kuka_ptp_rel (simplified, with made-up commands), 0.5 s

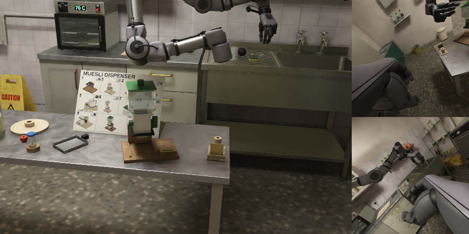R joints 1 32 107 112 -83 11, 368 -166 433, -58 79 -20, 81 59 -1, 35, tips 15 22 124, 23 72 125, 5 71 125, -11 40 66, -27 38 60. L joints 57 -4 50 35 -95 -68, 667 118 420, -1 -3 -100, -20 98 -2, 39, tips 15 -20 124, 23 -74 125, 5 -74 125, -11 -40 66, -27 -38 60. Torso joints 707. Base. Camera 248 -1746 756, -1 92 -39, 100 3 3

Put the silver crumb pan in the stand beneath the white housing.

R: PTP_REL {A1 0.09, A2 -0.01, A3 0.02, A4 -0.03, A5 -0.01, A6 0.07}
R: GRIP(34.7)
L: PTP_REL {A1 0.18, A2 -0.02, A3 -0.29, A4 0.00, A5 0.14, A6 -0.06}
L: GRIP(39.3)
SET_base({forward 3.0, left -2.0, turn_left 1.22})
